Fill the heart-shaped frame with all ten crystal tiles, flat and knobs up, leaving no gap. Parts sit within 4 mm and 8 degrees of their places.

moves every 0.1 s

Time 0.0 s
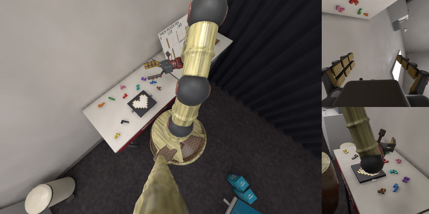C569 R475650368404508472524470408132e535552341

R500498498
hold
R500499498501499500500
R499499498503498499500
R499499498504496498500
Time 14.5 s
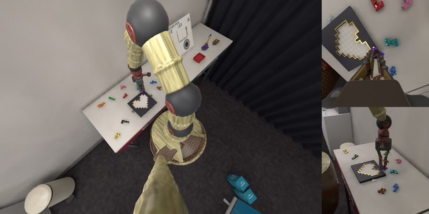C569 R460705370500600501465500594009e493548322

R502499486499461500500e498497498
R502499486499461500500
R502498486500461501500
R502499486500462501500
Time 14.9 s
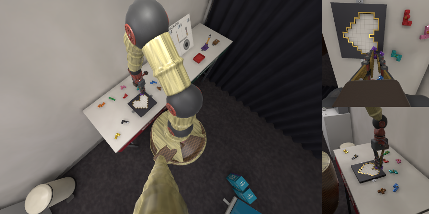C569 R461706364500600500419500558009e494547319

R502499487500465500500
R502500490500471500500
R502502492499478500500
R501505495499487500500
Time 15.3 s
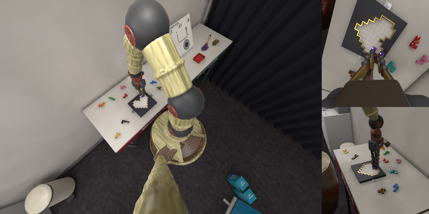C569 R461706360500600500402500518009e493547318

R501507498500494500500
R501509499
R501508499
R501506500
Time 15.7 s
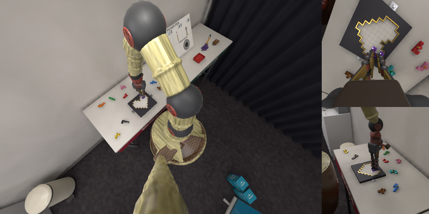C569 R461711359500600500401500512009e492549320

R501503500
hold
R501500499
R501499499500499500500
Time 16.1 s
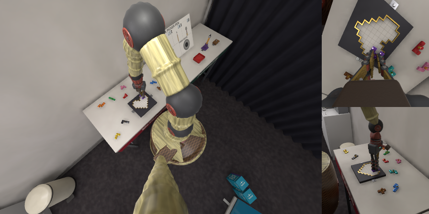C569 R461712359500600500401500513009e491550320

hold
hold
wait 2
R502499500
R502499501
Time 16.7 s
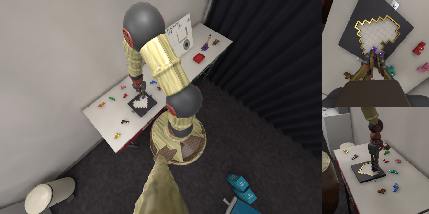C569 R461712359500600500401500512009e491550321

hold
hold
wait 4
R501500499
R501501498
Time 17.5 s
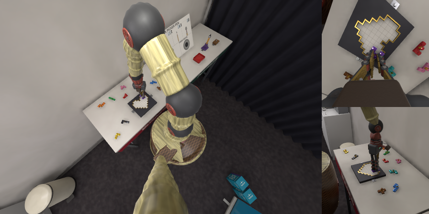C569 R461713359500600500401500512009e491550321

R501502498
R501502499
R501502500
R501502500
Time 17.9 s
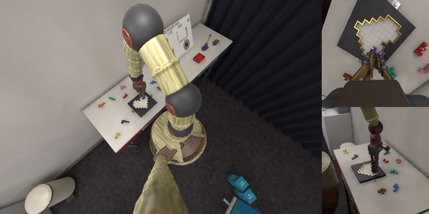C569 R461714359500600500401500512009e490551322

R501503500
R500502501
R500501501
R500500500
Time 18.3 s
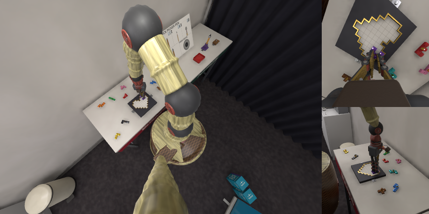C569 R461715359500600500401500512009e489552323

hold
hold
R501499499500500500510
R501499500500500500508
hold
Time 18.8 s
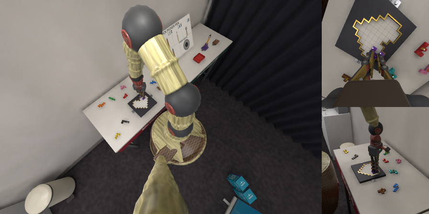C569 R461715359500600500401500512012e489552323

hold
R501500500
hold
hold
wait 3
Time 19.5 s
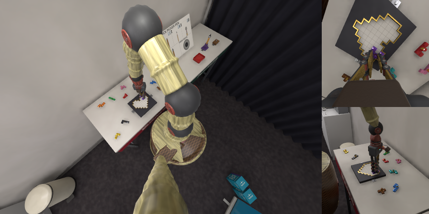C569 R461715359500600500401500512017e489552323

hold
hold
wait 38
R501499499
R501496499
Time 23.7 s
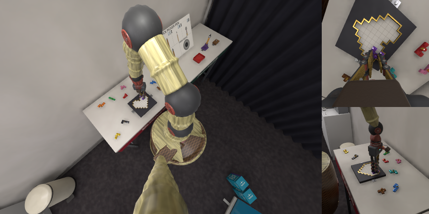C569 R461715359500600500401500512017e489552323

R501491500
R499486501500501501500
R497484502500502500500
R489485505500505500500
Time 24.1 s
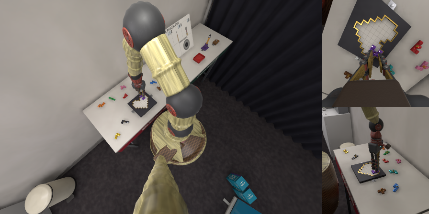C569 R459710360500600500401500514017e491549320

R479488509500509500500
R467493514500513500500
R459497518500516500500
R454498520500517500500
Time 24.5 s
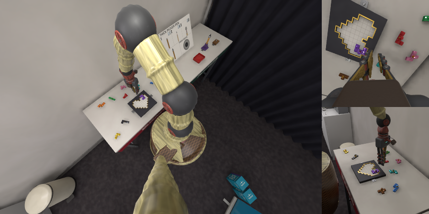C569 R444708366501600500406500534017e485551321

R453498521500518501500
R453498521500519501500
R453498521500519501500
R454500520501518501500
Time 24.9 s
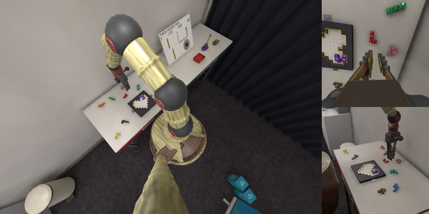C569 R423708375501600500419501559017e475559326

R457503519501517501500
R465506516500514501500
R475507512500510501500
R486506507501506501500
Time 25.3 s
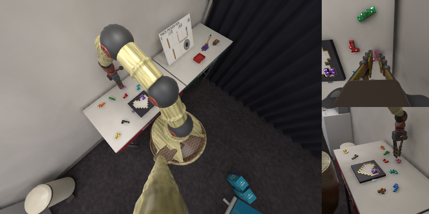C569 R409711381501600500432501573017e466568330

R495503503
R500501500
R501499500500500501500
hold
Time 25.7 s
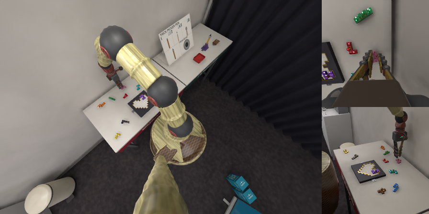C569 R408712382500600500433500574017e464569331

hold
hold
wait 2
R505502503500500500507
R508505506
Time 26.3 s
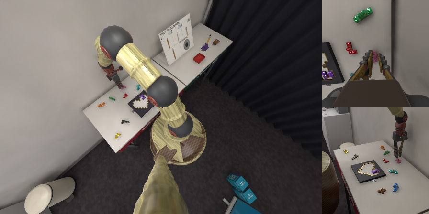C569 R408712382500600500433500574017e465569332

R508508506500499501500
R506509505
R504508502
R502505501
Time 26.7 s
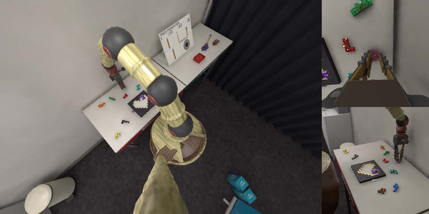C569 R411717384500600500432500574024e465572334

hold
hold
R501499500
R501499500
R501499500500500500476
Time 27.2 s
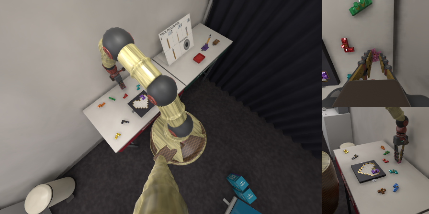C569 R411718385500600500432500573024e464572334

hold
hold
hold
hold
hold
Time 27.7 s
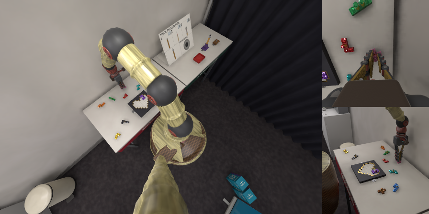C569 R411718384500600500432500573010e464573334

hold
hold
R502497500
R501493500
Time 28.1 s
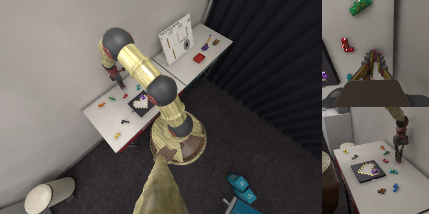C569 R411718384500600500432500573009e465572334

R501489500
R501483499
R502480499
R501485500
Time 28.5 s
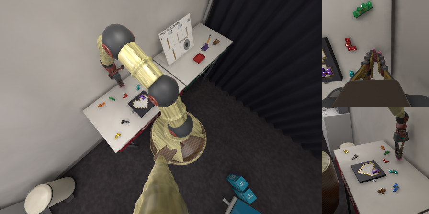C569 R411711384499600501432499573009e466569332

R502494500
hold
hold
R502494498500501500500
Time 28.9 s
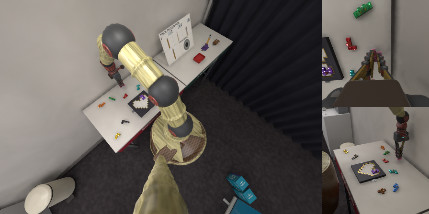C569 R411711384500600500432500574009e467568332

R505489496500504500500
R510486491500510500500
R516488486500518500500
R523492479500526500500
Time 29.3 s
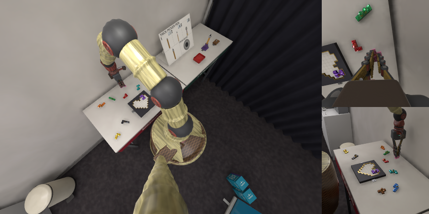C569 R415706380500600501449499586009e470563329

R529496474500533500500
R532498471499537500500
R533498470499538499500
R534499469499539499500
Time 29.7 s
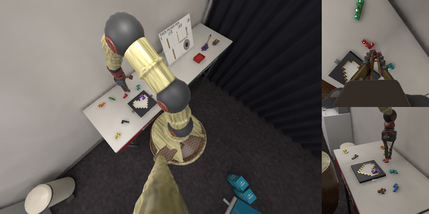C569 R429706367500600501502499600009e477556322

R534499469499540500500
R535499468499540500500
R534499469500539499500
R533500470500537499500
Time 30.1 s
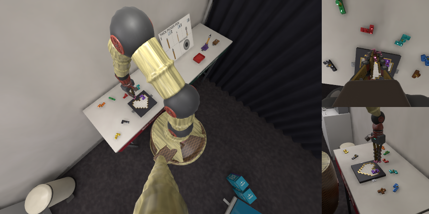C569 R443706354500600501557499582009e484549315

R530501472499535500500
R525504477499530500500
R519507484499522499500
R512509490499513499500
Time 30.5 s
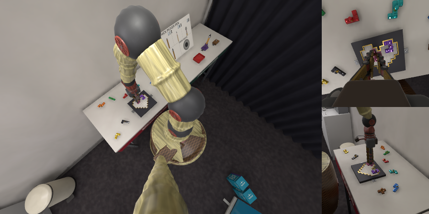C569 R452709345500600500585500553009e488547312

R506509495500506500500
R503507498500502500500
R502504499
hold
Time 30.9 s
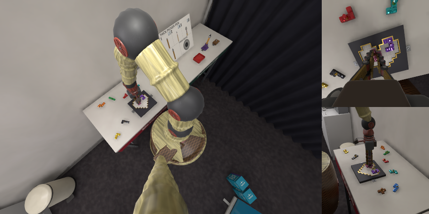C569 R453712344501600500586500551009e487549313

R502499500
hold
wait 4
R500499500
R500500501500501501500
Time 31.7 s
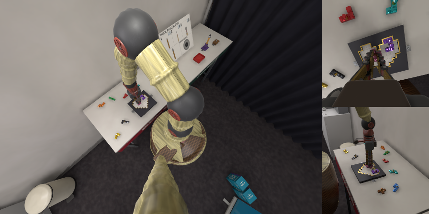C569 R453712344500600500586500551009e487549313

R501501501
R502502500
R501503499
R501503500
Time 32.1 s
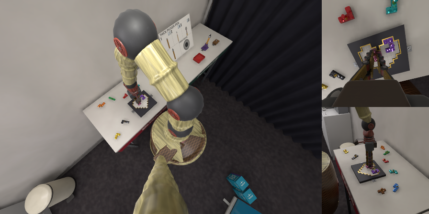C569 R453714344500600500587500550009e486550314

R501502501
R501502501
hold
R502500500
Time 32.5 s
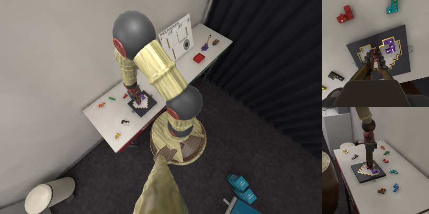C569 R453715345500600500587500550009e485551314

hold
R501499500
hold
hold
R501499500500500500510
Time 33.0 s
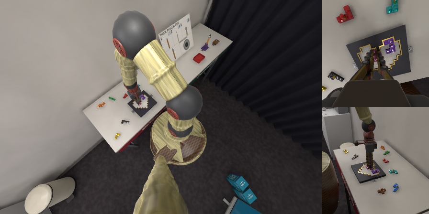C569 R453715345500600500587500550009e485551315

R501499500500500500508
hold
hold
hold
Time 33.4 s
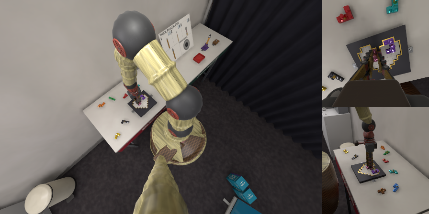C569 R453715345500600500587500550016e485551315

R502499500
R502498500
R502495500
R501490500
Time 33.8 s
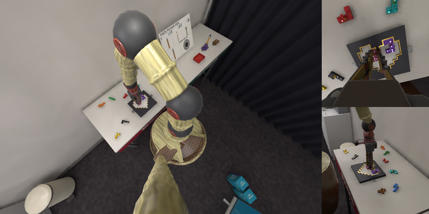C569 R453714345500600500587500550017e486550314

R502486501
R505485503
R512486510
R519488517
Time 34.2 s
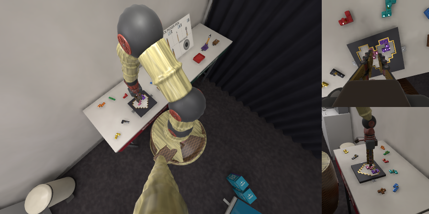C569 R456709348500600500587500550017e490547313

R527493525
R533497532
R537498535
R539498537
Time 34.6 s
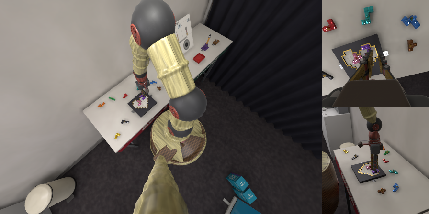C569 R470708362499600500587501550017e497547318

R540499537
R540499537501501499500
R538501535
R535503533
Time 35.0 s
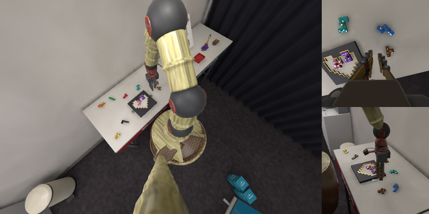C569 R486708377499600500587501549017e505548326

R529507527
R522508520
R513507511
R506504505
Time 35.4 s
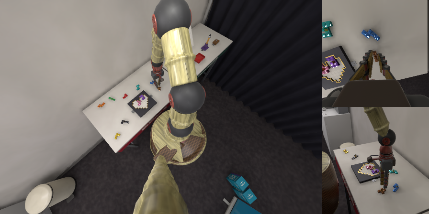C569 R494712385499600500587501549017e509552333

hold
hold
hold
hold
hold
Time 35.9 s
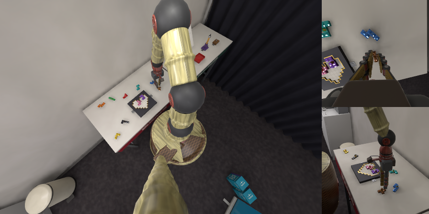C569 R494712385500600500587500549017e509552334

hold
hold
R499498498
hold
hold
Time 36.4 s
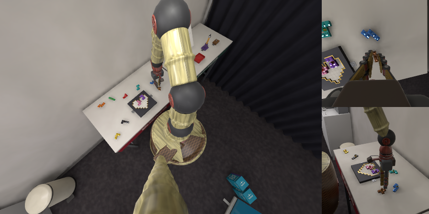C569 R494712385500600500587500549017e509552334

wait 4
R503502495500500500507
R505506491
R505509490
R504509493
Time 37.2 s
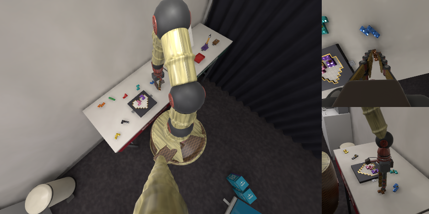C569 R495715382500600500587500549022e509553334

R503508496
R501506498
hold
hold
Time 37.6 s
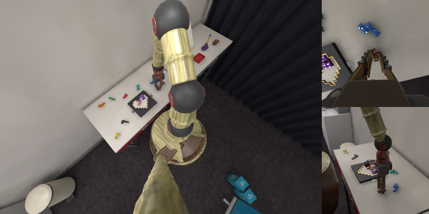C569 R496718382500600500587500549024e509555336

R500499498500500500476
hold
hold
hold
hold
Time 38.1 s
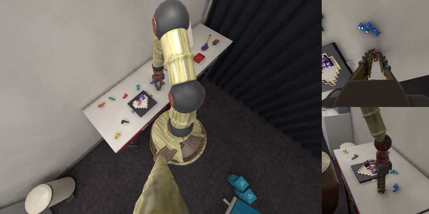C569 R496718381500600500587500549017e509555336

hold
hold
hold
hold
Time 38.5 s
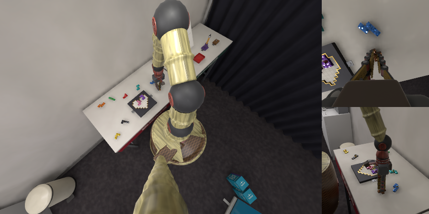C569 R496718381500600500587500549009e509555336

R500494499
R501489499
R501483499
R500480499
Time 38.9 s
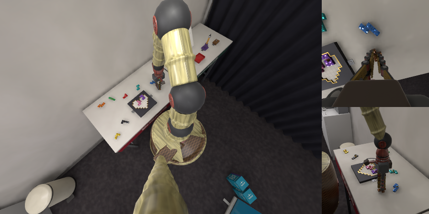C569 R496714381500600500587500549009e510553333

R500486499
hold
hold
hold
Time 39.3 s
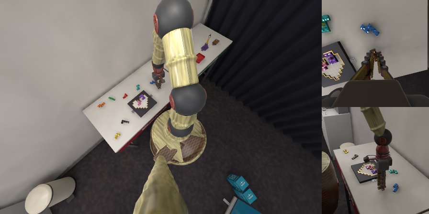C569 R496711382500600500587500549009e510551331

R499494498500501500500
R498489495500503500500
R494486489500509500500
R490487483500515500500
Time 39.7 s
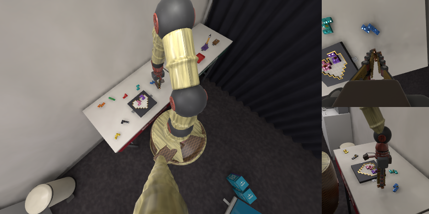C569 R495708379500600500590500543009e510548328

R484491475500522500500
R481497469500528500500
R478499466500532500500
R477499465500533501500
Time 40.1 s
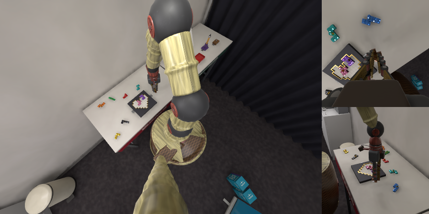C569 R487706368501600501600499505009e507545320

R478499464499534501500
R478499464499534501500
R478498465500534501500
R478498465500534501500
